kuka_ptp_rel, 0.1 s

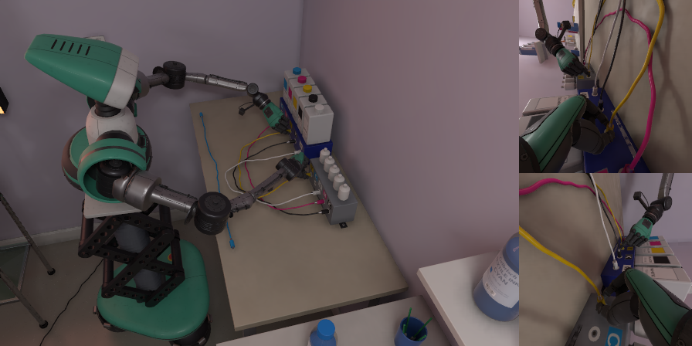R joints 78 34 -85 71 100 -30 -84, 668 -75 52, 67 3 -75, -5 100 0, 0, tips 18 37 124, 16 60 127, 6 45 62, -10 43 56, -22 42 51. L joints 75 46 -81 67 124 -36 -117, 673 203 52, 72 -6 -69, 9 100 1, 1, tips 18 -36 124, 17 -59 127, 7 -45 63, -10 -43 56, -22 -42 51. Torso joints 277. Base. Camera 238 -1101 1138, 17 69 -70, 97 -24 -1

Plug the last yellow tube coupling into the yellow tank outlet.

R: PTP_REL {A1 -0.11, A2 -0.39, A3 0.34, A4 -0.79, A5 0.37, A6 -0.29, A7 -0.71}
R: GRIP(0.0)
L: PTP_REL {A1 0.01, A2 0.07, A3 0.00, A4 0.09, A5 -0.02, A6 0.00, A7 0.04}
L: GRIP(0.0)
